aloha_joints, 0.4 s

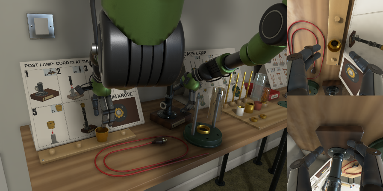R joints 17 21 43 68 -45 110, 612 -243 62, 11 41 -91, -94 -26 -23, 60, tips 0 -39 145, 12 38 147, -12 38 147. L joints -14 7 76 -16 -46 -154, 556 126 99, -1 0 -100, 100 8 -1, 73, tips 0 45 145, 12 -44 147, -12 -45 146. Torso joints 842. Base. Camera -97 335 451, 81 -46 -36, -48 -88 5
[-0.244, 0.123, 1.328, -0.287, -0.806, -2.689, 0.58, 0.000, 0.045, 0.145, 0.012, -0.044, 0.147, -0.012, -0.045, 0.146, 0.291, 0.360, 0.759, 1.192, -0.781, 1.921, 0.47, 0.000, -0.039, 0.145, 0.012, 0.038, 0.147, -0.012, 0.038, 0.147, 0.842, 0.000, 0.000, 0.000]

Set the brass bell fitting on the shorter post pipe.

[-0.242, 0.127, 1.289, -0.295, -0.762, -2.685, 0.58, 0.000, 0.046, 0.145, 0.012, -0.044, 0.147, -0.012, -0.045, 0.146, 0.295, 0.362, 0.721, 1.243, -0.778, 1.861, 0.55, 0.000, -0.039, 0.146, 0.012, 0.057, 0.147, -0.012, 0.038, 0.147, 0.841, 0.000, 0.000, 0.000]
